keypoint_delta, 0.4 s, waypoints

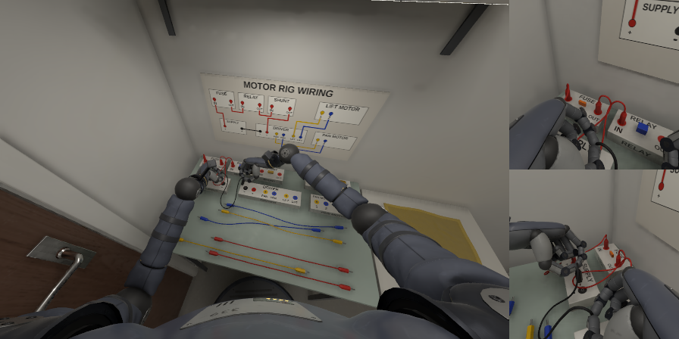R -47 579 408, -46 78 -42, -67 0 74, 0, tips 18 38 107, 19 52 108, 7 44 69, -10 41 62, -21 40 56. L -143 581 433, 53 78 33, 53 0 -85, 0, tips 18 -40 107, 21 -52 108, 7 -45 62, -10 -43 56, -22 -42 51. Base. Camera 676, 0 78 62, 100 0 0

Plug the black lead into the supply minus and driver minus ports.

R503503500503500497497500504t501505497i501495497m500500500r500500499l500500500 L502503501502500496497500504t501492495i501507496m500500501r500500500l500500500 B500500500
